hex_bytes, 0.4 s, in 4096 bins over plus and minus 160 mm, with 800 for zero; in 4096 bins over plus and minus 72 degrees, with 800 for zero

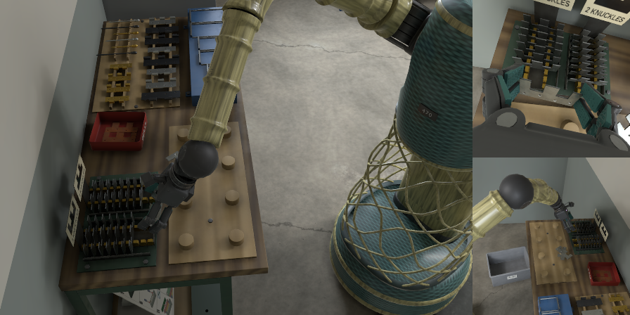R -219 962 699, -56 83 2, 3 0 100, 99. Camera 1038, -1 74 67, 100 1 0

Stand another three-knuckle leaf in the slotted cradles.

8D467792B874AAF798320
